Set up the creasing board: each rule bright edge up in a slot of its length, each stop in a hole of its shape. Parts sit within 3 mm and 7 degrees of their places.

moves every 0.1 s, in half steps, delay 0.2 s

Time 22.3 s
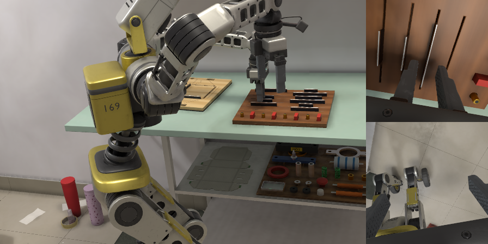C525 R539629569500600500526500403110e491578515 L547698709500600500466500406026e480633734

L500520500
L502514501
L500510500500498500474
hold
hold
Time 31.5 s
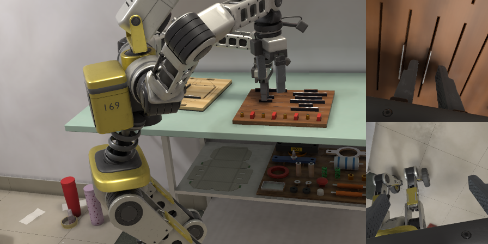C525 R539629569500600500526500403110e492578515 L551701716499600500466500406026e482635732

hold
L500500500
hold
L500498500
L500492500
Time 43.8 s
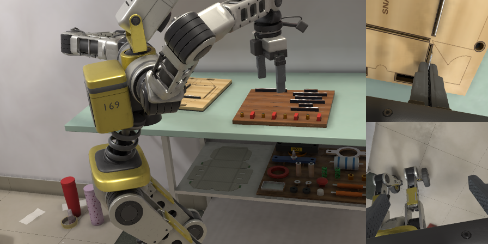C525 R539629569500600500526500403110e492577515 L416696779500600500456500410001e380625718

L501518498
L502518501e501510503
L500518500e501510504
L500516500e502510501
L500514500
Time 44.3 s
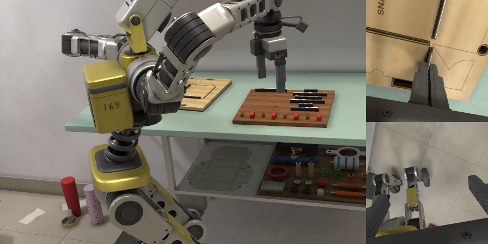C525 R539629569500600500526500403110e492578515 L416701779500600500456500410001e380627719

L500512500
hold
hold
hold
L500502500500500500525
hold
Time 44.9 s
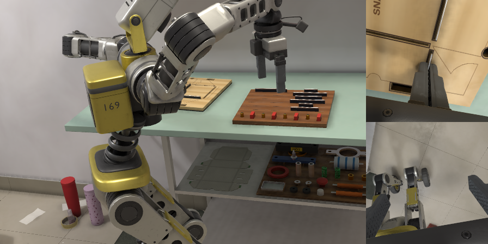C525 R539629569500600500526500403110e492577515 L416703779500600500456500410001e381628719

hold
hold
L502494501
L502486501
L506476496500502500500
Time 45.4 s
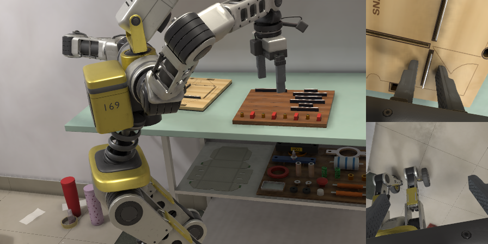C525 R539629569500600500526500403110e492578515 L416703779500600500456500410026e381628719

L513466487500506500500
L530462474500514500500
L552466459500524500500
L571476446499530502500
L583484435500532500500e504496506
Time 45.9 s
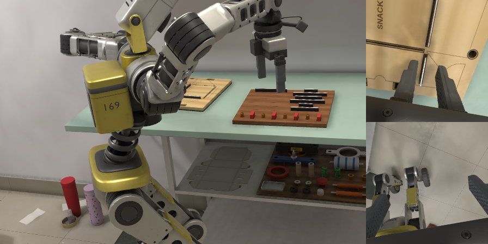C525 R539629569500600500526500403110e492577515 L423695773500600500447500415026e379625718

L592490428500530500500e512502515
L593494426500530500500e519502524
L594498428498530499500e527502532
L592500428498532499500e537504540
L592502428498532499500e547506548
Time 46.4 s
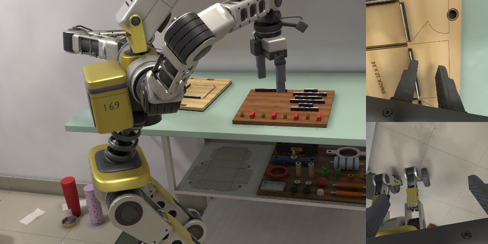C525 R539629569500600500526500403110e492578515 L447692755500600500425500434026e384624723

L592500428500530500500e563506551
L594500428500530500500
L593502426498530499500
L594500428499530497500
L592500428500530500500
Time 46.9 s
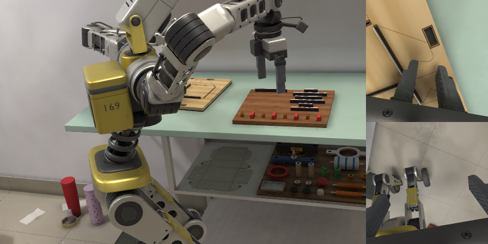C525 R539629569500600500526500403110e491578515 L472692735499600500409500458026e401626737

L592500428500532500500
L592500428498532499500
L594500428498530499500
L594500428500530500500e632504509
L593500426501530498500
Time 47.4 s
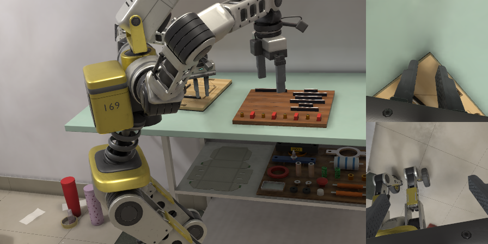C525 R539629569500600500526500403110e491578515 L497692716499600500401499486026e433629747

L593498426501530498500
L592502428498532499500
L594506428498532499500
L586512432501530498500
L572516442501530498500e584502457
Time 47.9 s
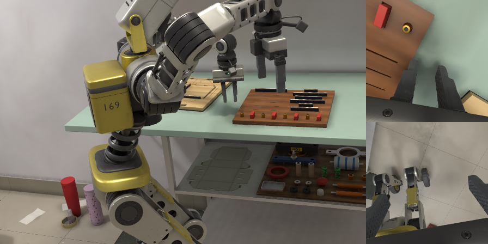C525 R539629569500600500526500403110e492577515 L523693696499600500401499515026e467631741

L555518457498524499500e561504464
L534518474498516499500
L517514487501510498500
L508506496501504498500
hold
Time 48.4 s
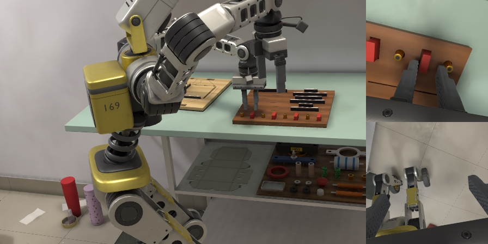C525 R539629569500600500526500403110e491578515 L535697686500600500406500533026e482632733

hold
hold
L499508502500502500500
L499516502500504500500
L499522502
L499520502
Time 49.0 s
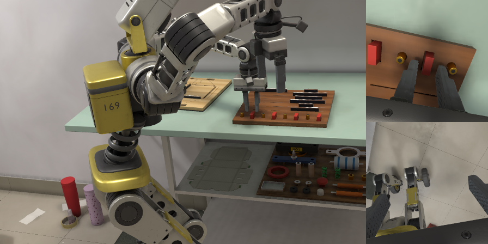C525 R539629569500600500526500403110e491578515 L536699686500600500406500535026e482633733

L500514500
L500510500500500500474
hold
hold
hold
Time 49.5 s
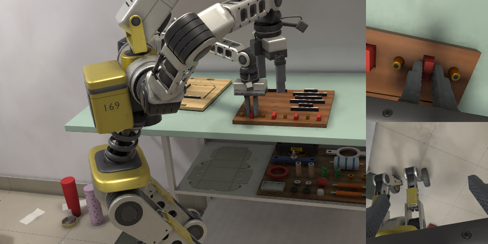C525 R539629569500600500526500403110e491578515 L536702686500600500406500535011e482635733

L500500500
L500492500
L500482500
L500474500
L497472501500498500500
L492472506500494500500
L483474511500486500500
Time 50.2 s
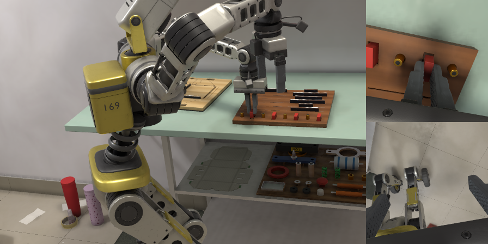C525 R539629569500600500526500403110e491578515 L535698686500600500406500535011e481633733

L466478524500472500500
L450484536500460500500
L436490546500454500500
L428494551500454500500
L425498553499454502500e410488535
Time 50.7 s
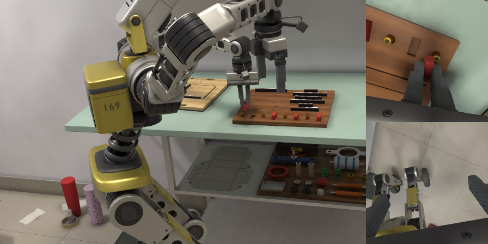C525 R539629569500600500526500403110e491578515 L527693693500600500401500512011e470631740

L425500553499454502500
L425500553499454502500
L424500555500456500500
L424500555500456500500
L424500555501454503500
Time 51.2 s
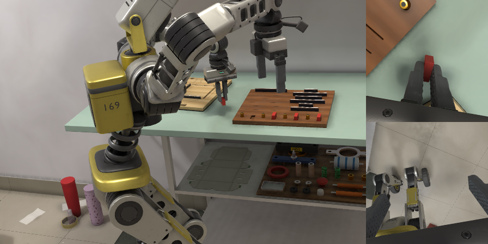C525 R539629569500600500526500403110e492578515 L507692707500600500405500469011e444629747

L424500555501454503500
L425500553500456500500
L425502553500456500500
L427506553500454500500
L436508546500456500500
